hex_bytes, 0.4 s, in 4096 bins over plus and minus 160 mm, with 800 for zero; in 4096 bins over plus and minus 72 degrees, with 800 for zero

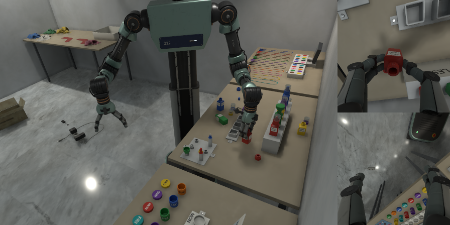R -362 675 940, 0 100 0, 98 0 19, 126, tips 0 -75 146, 12 74 147, -12 74 147. L 340 790 942, 0 100 -1, 72 1 69, 32, tips 0 24 145, 12 -25 146, -12 -25 146. Base. Camera 897, -5 55 83, 100 9 0

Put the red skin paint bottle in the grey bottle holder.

800800800800800800000800800800800800800800800800BF49E07DA7FC80A6B6DBD800800800800800800800800800800800800
